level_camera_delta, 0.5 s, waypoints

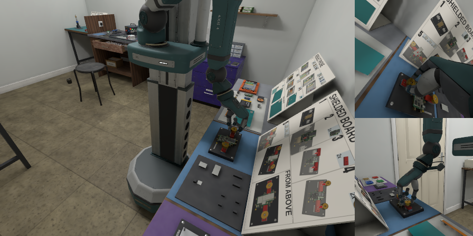R 251 433 543, 1 100 -1, 77 -1 -64, 9, tips 15 31 124, 15 65 125, 7 45 69. Base. Camera 483, 2 58 81, 100 -4 0

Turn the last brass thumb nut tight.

R500500501500501500505t489498500i511502500m500500500 B500500500
